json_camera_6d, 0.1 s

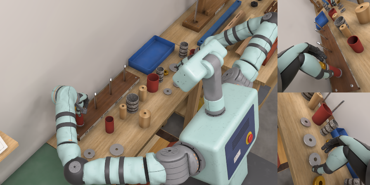R 230 -94 1915, -3 69 73, -100 -8 3, 50, tips 12 8 104, 18 70 105, 3 71 105. L -228 72 1605, -3 69 72, -33 68 -66, 36, tips 12 -16 105, 18 -64 105, 3 -67 106. Base. Camera 1350, 3 -69 -72
{"right": {"position": [0.230, -0.094, 1.915], "rotation": [-0.080, 0.722, -0.687, -0.996, -0.078, 0.033], "gripper": 0.050, "thumb": [0.012, 0.008, 0.104], "index": [0.018, 0.070, 0.105], "middle": [0.003, 0.071, 0.105]}, "left": {"position": [-0.228, 0.072, 1.605], "rotation": [0.943, 0.262, -0.206, -0.332, 0.676, -0.658], "gripper": 0.036, "thumb": [0.012, -0.016, 0.105], "index": [0.018, -0.064, 0.105], "middle": [0.003, -0.067, 0.106]}, "base": [0.000, 0.000, 0.000]}

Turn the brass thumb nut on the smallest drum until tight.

{"right": {"position": [0.230, -0.094, 1.913], "rotation": [-0.079, 0.723, -0.686, -0.996, -0.078, 0.033], "gripper": 0.050, "thumb": [0.012, 0.008, 0.104], "index": [0.018, 0.071, 0.105], "middle": [0.003, 0.071, 0.105]}, "left": {"position": [-0.221, 0.056, 1.621], "rotation": [0.942, 0.259, -0.213, -0.334, 0.675, -0.657], "gripper": 0.033, "thumb": [0.012, -0.016, 0.105], "index": [0.017, -0.062, 0.105], "middle": [0.004, -0.061, 0.105]}, "base": [0.000, 0.000, 0.000]}
